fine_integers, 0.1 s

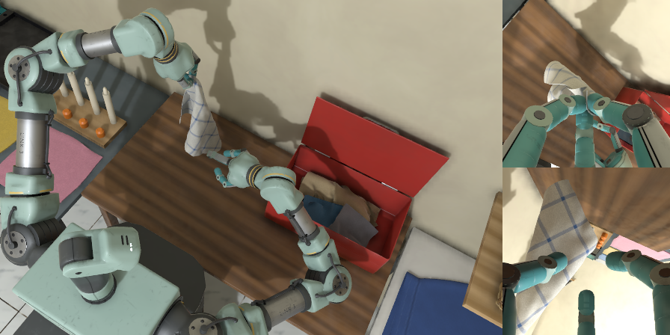R 484 -1 199, 23 81 -54, -96 27 0, 44, tips 0 -30 146, 27 15 146, -26 15 146. L 545 135 393, 45 -7 -89, 84 -30 45, 0, tips 0 9 148, 5 -4 147, -5 -5 148. Base. Camera -84 -304 1232, 49 18 -85, 49 -87 10
48419,-131,19911,-13519,17905,7362,4425,0,-2999,14649,2650,1515,14627,-2574,1513,14638,54474,13470,39287,22500,16208,4729,0,0,863,14825,501,-392,14712,-510,-507,14826,0,0,0

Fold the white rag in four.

48219,-58,20081,-13351,17999,7282,4403,0,-2981,14645,2671,1531,14617,-2559,1517,14643,54561,13351,39312,20687,18272,4248,1893,0,-1213,13647,-1636,914,13089,1882,1086,13000,2,2,0
